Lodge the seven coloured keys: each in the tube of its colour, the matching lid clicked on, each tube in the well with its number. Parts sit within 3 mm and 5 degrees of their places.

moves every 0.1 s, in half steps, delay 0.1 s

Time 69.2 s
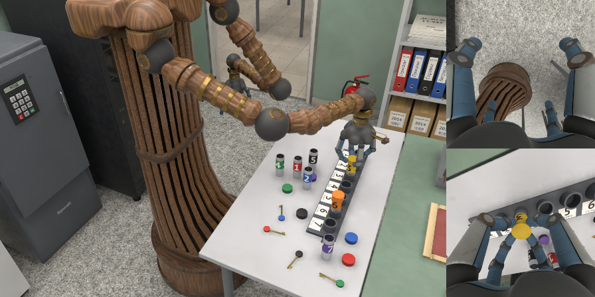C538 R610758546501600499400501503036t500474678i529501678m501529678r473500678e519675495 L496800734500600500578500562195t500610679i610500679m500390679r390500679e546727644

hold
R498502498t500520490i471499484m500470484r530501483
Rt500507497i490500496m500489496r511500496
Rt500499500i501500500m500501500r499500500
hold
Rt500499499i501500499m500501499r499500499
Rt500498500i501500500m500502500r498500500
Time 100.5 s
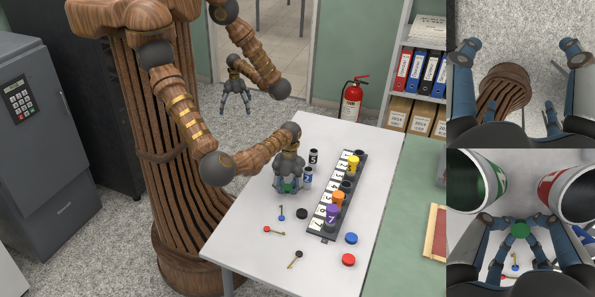C538 R542784536500600500559500419038t500471678i529500678m500529678r471500678e475688460 L496800734500600500578500562195t500610679i610500679m500390679r390500679e546727644

R498456500
R497424503498496498500e515460486
R494398510491486498500e534442486
R494390528485476499500e560436501
R488400556480468500500e590440527
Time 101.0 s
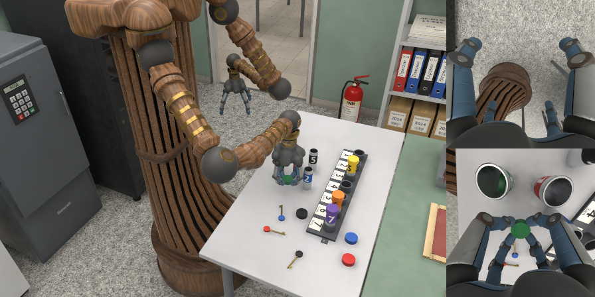C538 R542769537501600497562497422038t500471679i529500678m500529678r471500678e478680458 L496800734500600500578500562195t500610679i610500679m500390679r390500679e546727644

R485420579475462499500e610448556
R482446594476462501500e616466579
R481470590480472502500e600482585
R483488573488484501500
R487494544494492501500
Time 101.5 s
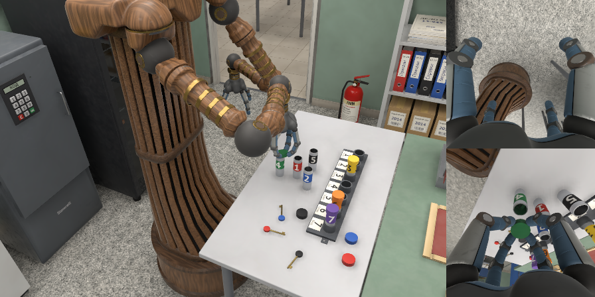C538 R538750556505598479583484446038t500471679i529500678m500529678r471500678e505669473 L496800734500600500578500562195t500610679i610500679m500390679r390500679e546727644

R491498516
hold
R498500498
hold
R498508502t500519491i474500486m500472485r526501486
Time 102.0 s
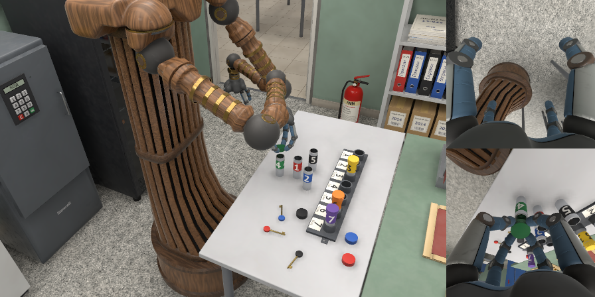C538 R537749562505597476585483450038t500471679i529500678m500529678r471500678e509669478 L496800734500600500578500562195t500610679i610500679m500390679r390500679e546727644

R498524502t500527485i464500477m500462476r536501477
R498532502i463500476m500461475r537501476
R498528500
R498520498t500526485i464499477
R498510498502500498500
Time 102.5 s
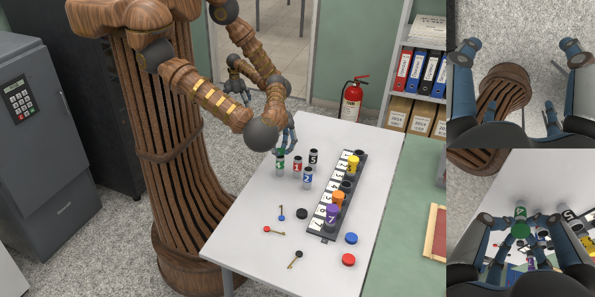C538 R537755563505597476585483450037t500472678i528501678m499528678r472500678e509673480 L496800734500600500578500562195t500610679i610500679m500390679r390500679e546727644

R498504498
R499500494e501490496
R500500492502500500500e496492491
R500498492506500501500
R498500492515500503500
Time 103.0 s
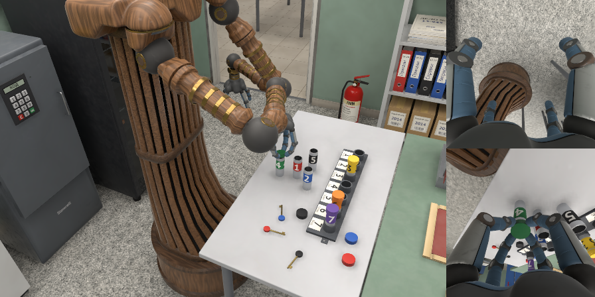C538 R538757562506597477585483449037t500472678i528501678m499528678r472500678e508673478 L496800734500600500578500562195t500610679i610500679m500390679r390500679e546727644

R498502492524498505500
R500502492526500507500
R501504494526500505500
R499508496519500502500
R496516499509500502500
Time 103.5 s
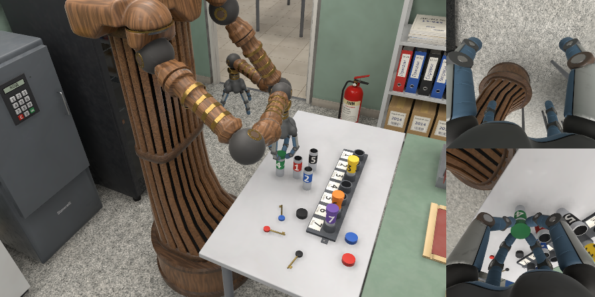C538 R538758561501600496585497448037t500472678i528501678m499528678r472500678e496676468 L496800734500600500578500562195t500610679i610500679m500390679r390500679e546727644

R497524503e498508502
R498532502
R498534500t500526484r537500477
hold
R498530498
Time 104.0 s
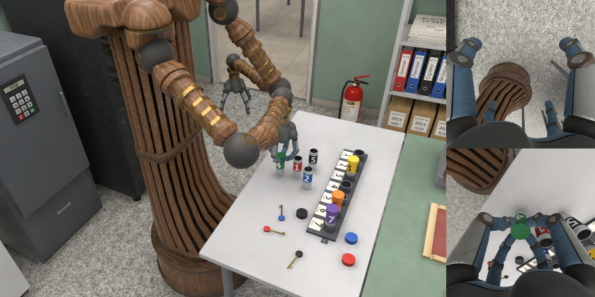C538 R538761561500600500585500448036t500472678i528501677m499528678r472500677e494678467 L496800734500600500578500562195t500610679i610500679m500390679r390500679e546727644

hold
hold
R496514501
R496500501
R498480500
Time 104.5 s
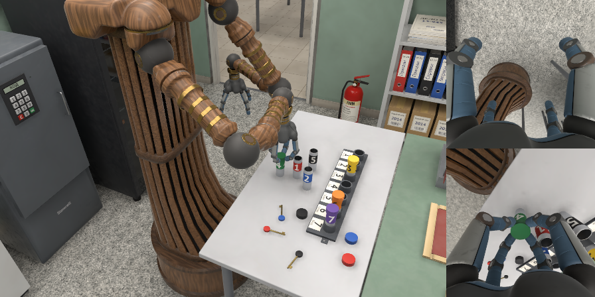C538 R538761561500600500585500448036t500472677i528501677m499528677r472500677e494678467 L496800734500600500578500562195t500610679i610500679m500390679r390500679e547727644

R496456501e507476494
R496422499e512458491
R500398498e516450490
R514386491500494500500e518442490
R536390478500486500500e518432488
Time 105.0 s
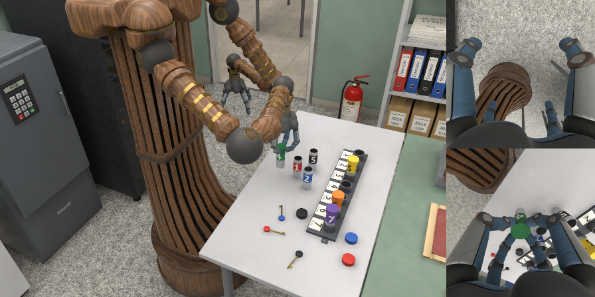C538 R538746561500600500585500448036t500472677i528501677m499528678r471500678e496670465 L496800734500600500578500562195t500610679i610500679m500390679r390500679e546727644

R570424462500474500500e517438492
R597462448500466500500e514454497
R610484441500462500500e515464503
R612494439500460498500e518470508
R612498439500458498500e524476515
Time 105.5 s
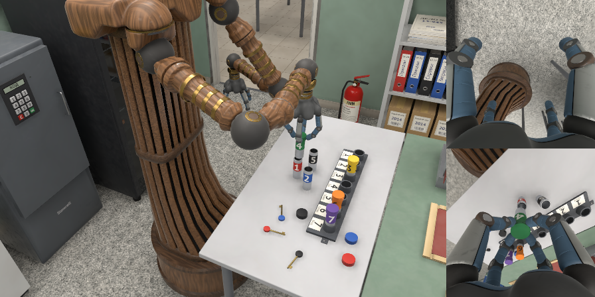C538 R559729550500600501596501471036t500472677i528501677m499528678r471500678e500656464 L496800734500600500578500562195t500610679i610500679m500390679r390500679e546727644

R612500441500458498500e527482521
R612504441499460496500e530484526
R608514442499460496500e534494534
R589540450499466496500e530510534
R567564461497474497500
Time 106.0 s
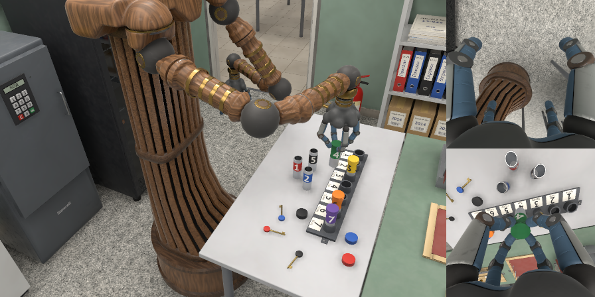C538 R590730534499600501600501510036t500472677i528501677m499528678r471500678e508651470 L496800734500600500578500562195t500610679i610500679m500390679r390500679e546727644

R538568477497484497500
R514556491
R500532498499498496500
hold
R496500499
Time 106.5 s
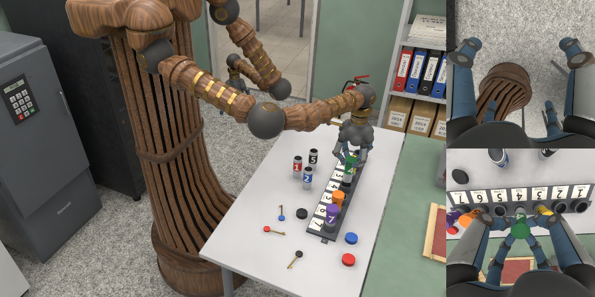C538 R601745529500600500597500523036t500472677i528501677m499528678r471500678e512658476 L496800734500600500578500562195t500610679i610500679m500390679r390500679e546727644

hold
hold
hold
hold
R496508499
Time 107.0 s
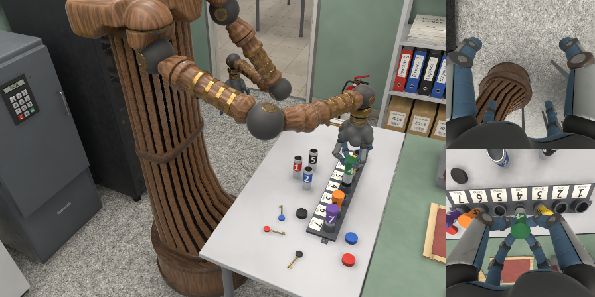C538 R601745529500600500597500523036t500472677i528501677m499528678r471500678e511658476 L496800734500600500578500562195t500610679i610500679m500390679r390500679e546727644

R494518499
R496520499
R498516498
R498518500e506504509
R496522501
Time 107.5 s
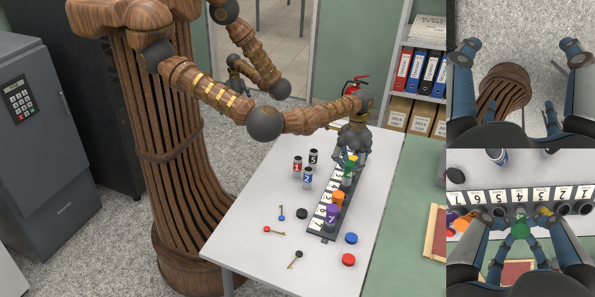C538 R600750529500600500597500523036t500472677i528501677m499528678r471500678e511660476 L496800734500600500578500562195t500610679i610500679m500390679r390500679e546727644

R496524499
R496528499
R498524498
R498518498
hold
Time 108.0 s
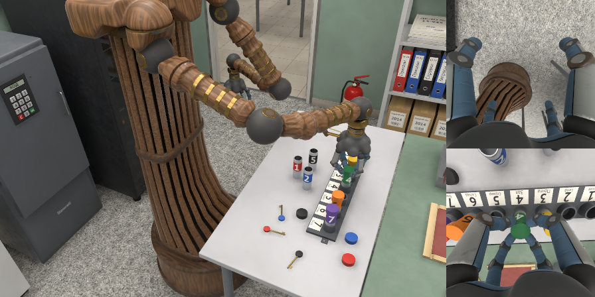C538 R600757529500600500597500523036t500472677i528501677m499528678r471500678e511664478 L496800734500600500578500562195t500610679i610500679m500390679r390500679e546727644

hold
hold
Rt500520490i472499485m502470483r529501483
Rt500507497i490500496m501489496r511500496
Rt500499500i501500500m500501500r499500500
R498502498498500500500r499500500
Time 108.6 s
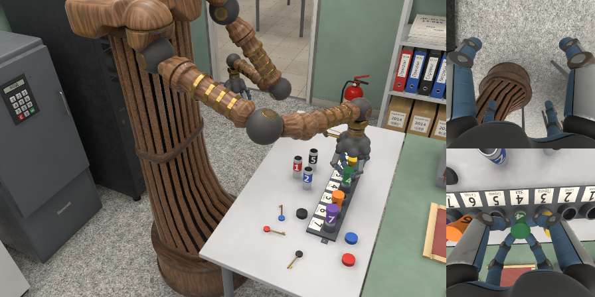C538 R600758529500600500597500523037t500471678i528500678m499528678r471500678e511664478 L496800734500600500578500562195t500610679i610500679m500390679r390500679e546727644

Rt500499499i501500499m500501499r499500499
R496502499500500500500t500498499i501500499m500502499r498500499
R496500499t500494500i506500500m500506500r494500500
Rt500489501i511500501m500511501r490500501
R498498500t500492501m500509501r492500501
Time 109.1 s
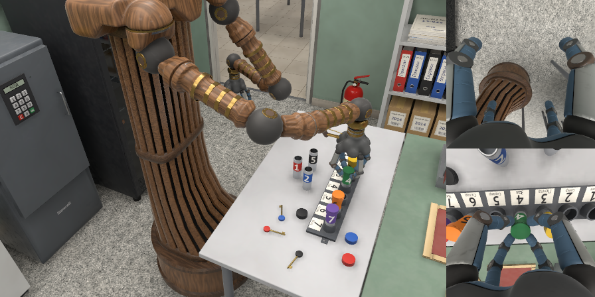C538 R600758529500600500597500523045t500467677i532501677m499532678r467500677e511664478 L496800734500600500578500562195t500610679i610500679m500390679r390500679e546727644

Ri506500501
Rm501501500
hold
hold
R498470498t500505500i495499500m500495500r505500500
R493442495500498500500t500510500i490499500m500489500r510500500e501470487
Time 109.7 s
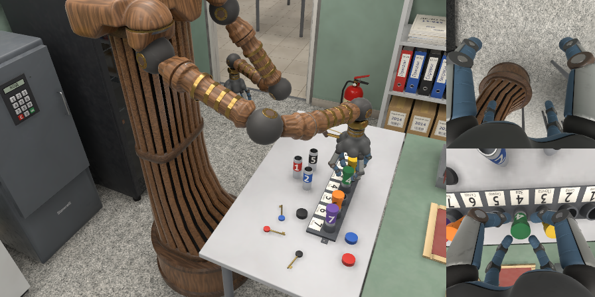C538 R600758529500600500597500523062t500459678i541501679m500541679r460500679e511664478 L496800734500600500578500562195t500610679i610500679m500390679r390500679e546727644

R466434485500490500500t500511500i489500500m500488500r511500500e482462463
R434444471500478500500t500511500i488500500m500488500r512500500e459468441
R416466461500458500500t500511500i488500500m500488500r512500500e443482435
R409488456500440500500t500503499i495500498m500494498r505500498e435486434
R409500458500430502500t500512494i482500491m500481490r518500491e434488441
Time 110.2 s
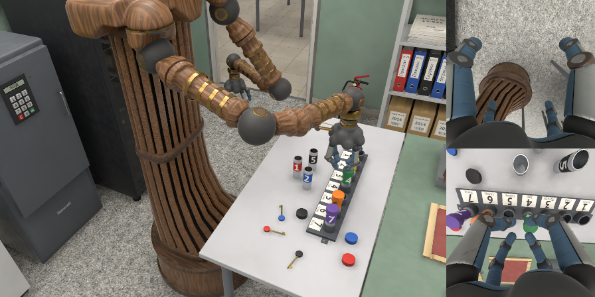C538 R589744523501600499591500540031t500475679i527500679m500526679r474500679e503656466 L496800734500600500578500562195t500610679i610500679m500390679r390500679e546727644

R411506460500426502500t500502500i497500500m500498500r503500500e435488447
R411508460500426502500t500508497i489500495m500489495r511500495e434488451
R411510460500426500500t500513493i481500489m500481489r519500489e433486453
R411512460500426500500t500497502i503500502m500503502r497500502e433482457
R414516461498428502500t500501499i496501498m500496498r504501498
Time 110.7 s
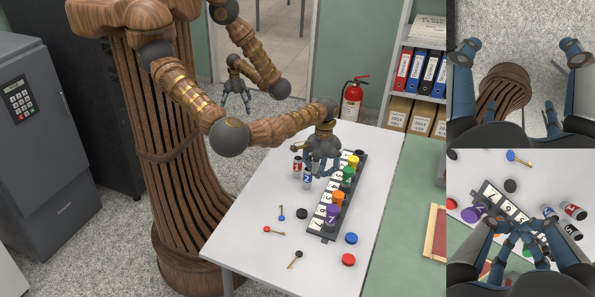C538 R565746512501600500545500589004t500486674i511499672m500510673r489499672e483652450 L496800734500600500578500562195t500610679i610500679m500390679r390500679e546727644

R416520461498428502500t500493505i509501506m500510506r490501506
R418528463500426500500t500501500i500501500m500499500r500501500
R421536464500426500500t500506497i492500495m500491495r508500495e439486474
R425546465500430500500t500497502i505500503m500505503r495500503e449486480
R436560471498440500500m500509504
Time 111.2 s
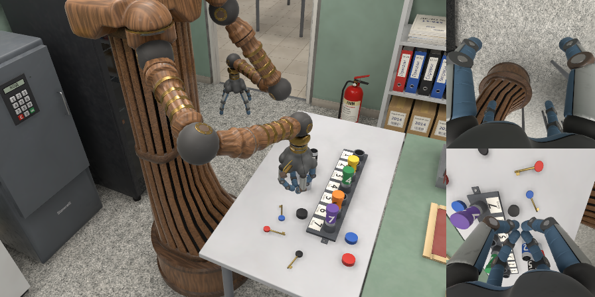C538 R542753502501600500477500597008t500485676i513500674m500512675r487500674e464648441 L496800734500600500578500562195t500610679i610500679m500390679r390500679e546727644

R448568479498452500500m500509504
R468564486500470500500t500498501
R484552493500488500500
R494528499
hold
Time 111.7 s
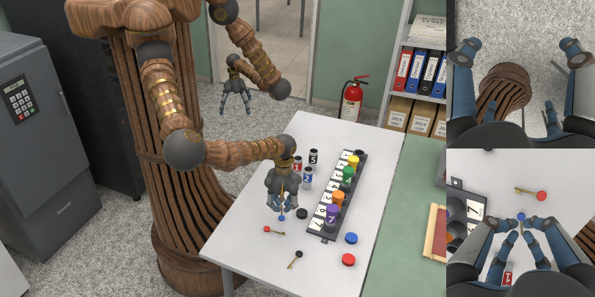C538 R531770496501600500442500582022t500479679i520500679m500521679r480500679e457652439 L496800734500600500578500562195t500610679i610500679m500390679r390500679e546727644

R498498502500500500500
hold
hold
R498522500
R498544500498500502500
R498550500
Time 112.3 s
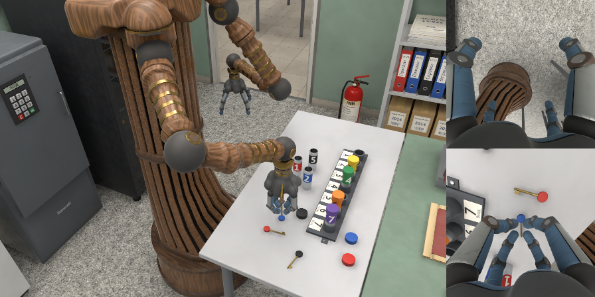C538 R531773496501600500442500582022t500479679i520500679m500521679r480500679e457654439 L496800734500600500578500562195t500610679i610500679m500390679r390500679e546727644

R500542500
R498532500
R496520501
R498508500
hold
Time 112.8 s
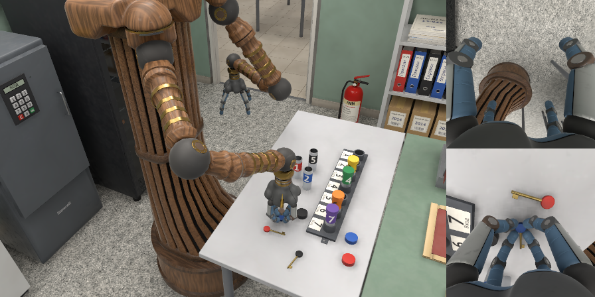C538 R531783496500600500442500581022t500479679i521500679m500521679r479500679e459661442 L496800734500600500578500562195t500610679i610500679m500390679r390500679e546727644

hold
Rt500505498i493500497m500494497r507500497
Rt500515492i479500488m500479488r522500488
Rt500524485i466500477m500467478r534500477
Rt500525483i463500473m500464474r537500473
Rt500521486i468500477m500470479r531500477
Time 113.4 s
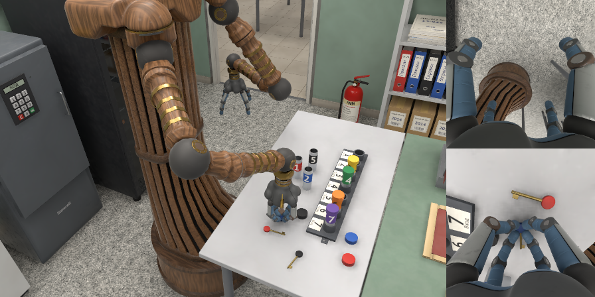C538 R531783496500600500442500581008t500487675i515500676m500515676r485500676e459661442 L496800734500600500578500562195t500610679i610500679m500390679r390500679e546727644

Rr529500479
Ri470500478r530500478
Rt500518488i469499477m500471479r531500477
Rt500519487i468499476m500470478r532500476
R498502500500502500500
R498478500502506500500e497488497
R498450500505512497500e481472488
R498432500513528493500
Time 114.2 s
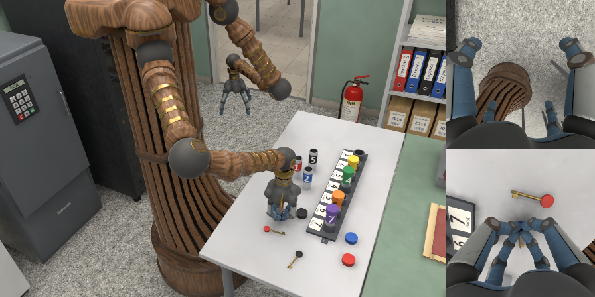C538 R531781496500600500444500583007t500487675i515500676m500514676r485500676e458660441 L496800734500600500578500562195t500610679i610500679m500390679r390500679e546727644

R498428502521548493500
R501436504527560494500
R503446503532566495500
R505454505536570498500e414532498
R506456507539570502500
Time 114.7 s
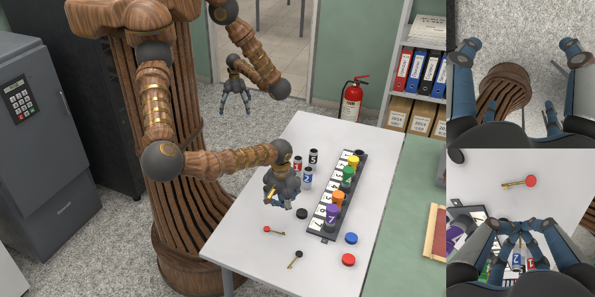C538 R532764498510598518485484598007t500487676i515500676m500514676r485500676e439660437 L496800734500600500578500562195t500610679i610500679m500390679r390500679e546727644

R506458509540566506500
R509458512542564507500
R511460514545562511500e444544516
R511462514546560514500
R512464518547558518500
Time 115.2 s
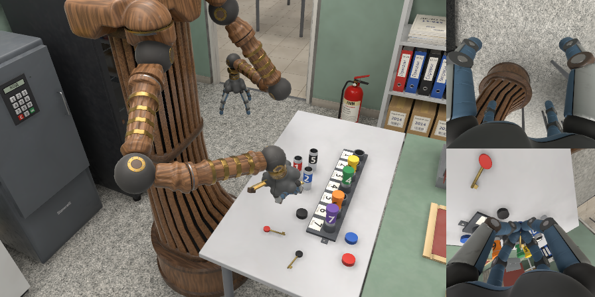C538 R535752501524587543545451574007t500487676i515500676m500514676r485500676e420670440 L496800734500600500578500562195t500610679i610500679m500390679r390500679e546727644

R515466521549556520500
R517470523550552524500e476544522
R518472525553550525500e484542522
R520474526553546529500e487544523
R520478528556544531500e493546526
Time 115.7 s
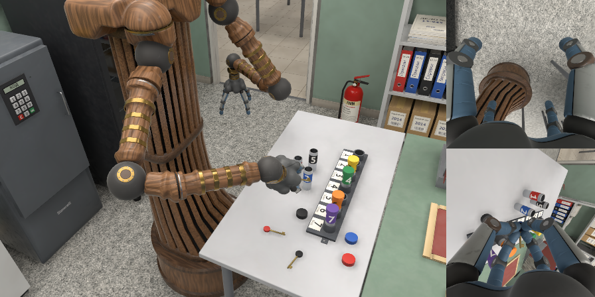C538 R540743507536568564582444513007t500487676i515500676m500514676r485500676e412682446 L496800734500600500578500562195t500610679i610500679m500390679r390500679e546727644

R521482530556540533500
R521484532557536535500
R523486532559534536500
R524488534560530538500e510544528
R524492534560524540500e518540525
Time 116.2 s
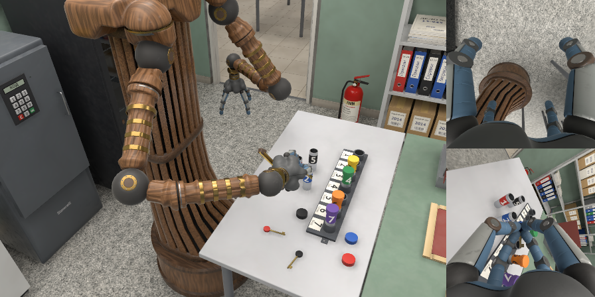C538 R546737516545543579589483459007t500487676i515500676m500514676r485500676e412694453 L496800734500600500578500562195t500610679i610500679m500390679r390500679e546727644

R526494535560520540500e520544528
R528496537560518542500e524548534
R529496539560514542500e526544535
R530500543556510539500e532542534
R533506546548506534500e536542533
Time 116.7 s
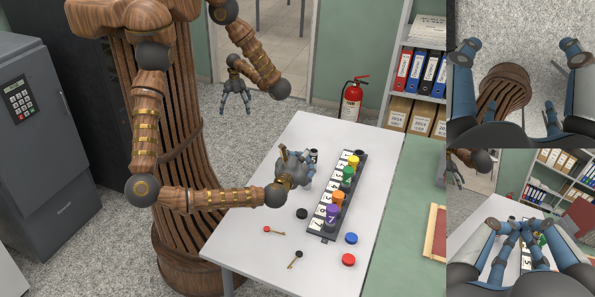C538 R554734526549514586574546451007t500487676i515500676m500514676r485500676e417706461 L496800734500600500578500562195t500610679i610500679m500390679r390500679e546727644

R524522536534502523500e532536532
R515532523519502512500e522528528
R505522511
hold
hold
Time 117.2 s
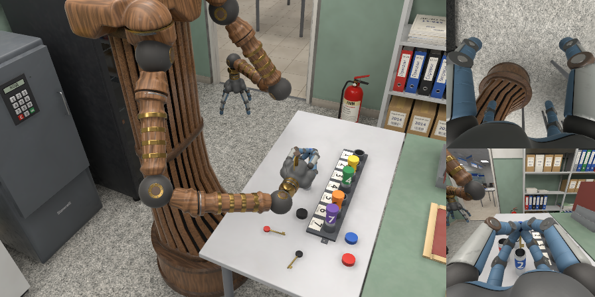C538 R561739534550499587561571465007t500487676i515500676m500514676r485500676e424714468 L496800734500600500578500562195t500610679i610500679m500390679r390500679e546727644

hold
R496512501
R493524504
R493532504
R497536503
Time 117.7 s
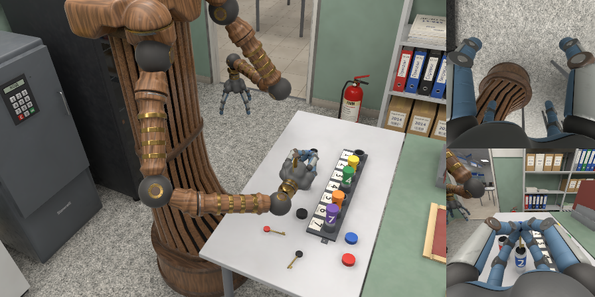C538 R560742534550500587561571465007t500487676i515500676m500514676r485500676e424715469 L496800734500600500578500562195t500610679i610500679m500390679r390500679e546727644

R500538500
R502538500498498500500e518508506
R502532498e517504504
R502526498e514506507
R500518500e510504506
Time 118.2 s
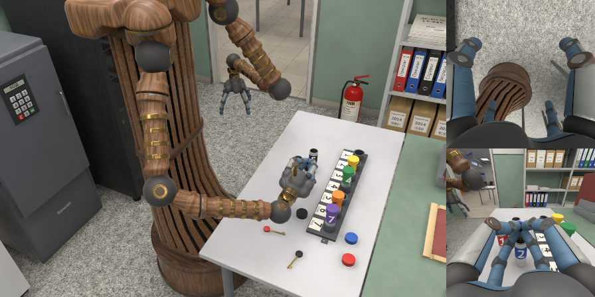C538 R560752534549500587561571465007t500487676i515500676m500514676r485500676e426718473 L496800734500600500578500562195t500610679i610500679m500390679r390500679e546727644

R498508502e507502503
R498502500e504500501
Re502500500
hold
hold
hold
